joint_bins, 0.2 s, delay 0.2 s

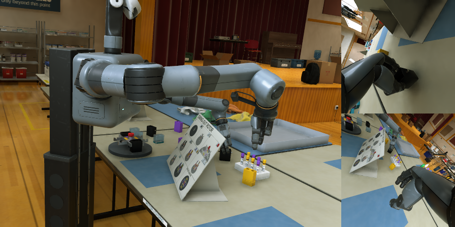R joints 80 62 -67 95 118 -63 -39, 591 -84 1122, 0 0 -100, 9 100 0, 45, tips 17 16 123, 26 78 124, 6 78 124, -13 40 66. L joints 6 62 2 61 103 -79 -119, 460 586 859, 33 5 -94, -16 99 0, 30, tips 17 -25 123, 26 -72 124, 6 -71 124, -13 -40 64. Torso joints 730. Base. Camera 555 -1121 1425, -23 95 -23, 96 25 8

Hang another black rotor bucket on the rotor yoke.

128 128 128 128 128 128 128 120 128 128 128 128 128 128 128 128 128 128 128 128 123 135 127 136 136 130 134 40 128 128 128 128 128 128 128 128 128 128 128 127 128 128 128 128
